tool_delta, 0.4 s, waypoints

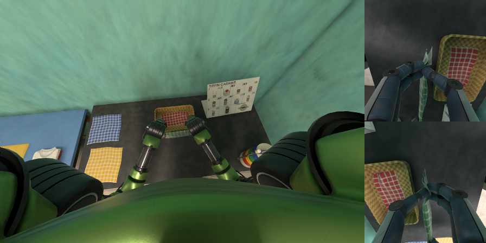R 60 775 307, 0 100 0, 10 0 -100, 0, tips 0 -1 143, 12 12 145, -12 12 146. L -132 775 287, 0 100 -1, -10 1 100, 0, tips 0 2 143, 12 -11 145, -12 -11 146. Base. Camera 962, 0 90 43, 100 0 0

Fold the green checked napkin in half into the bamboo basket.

R497483510500500500501t500508496i500493497m500492497 L503517510t500492496i500506498m500508497 B500500500
